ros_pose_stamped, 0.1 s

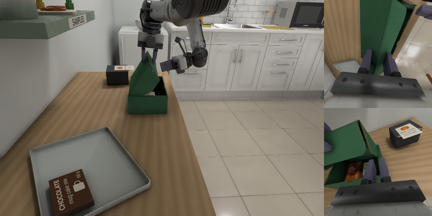R 93 -101 123, 92 29 -26, 27 -96 -11, 14. L 127 30 187, 10 3 -99, -95 -30 -10, 32. Base. Camera -95 818 402, 18 -87 -47, -98 -22 3
right_pose: {position: {x: 0.0934, y: -0.1007, z: 0.1234}, orientation: {x: -0.790, y: -0.076, z: -0.595, w: 0.124}}
right_gripper: {position: 0.0136}
left_pose: {position: {x: 0.1274, y: 0.0299, z: 0.1873}, orientation: {x: -0.805, y: 0.592, z: -0.031, w: 0.040}}
left_gripper: {position: 0.0319}
base: {forward: 0.0000, left: 0.0000, turn_left: 0.000}

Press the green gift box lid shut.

right_pose: {position: {x: 0.1262, y: -0.1350, z: 0.1236}, orientation: {x: -0.790, y: 0.011, z: -0.577, w: 0.205}}
right_gripper: {position: 0.0217}
left_pose: {position: {x: 0.1160, y: 0.0267, z: 0.1738}, orientation: {x: -0.800, y: 0.588, z: -0.069, w: 0.094}}
left_gripper: {position: 0.0305}
base: {forward: -0.0001, left: 0.0000, turn_left: 0.000}
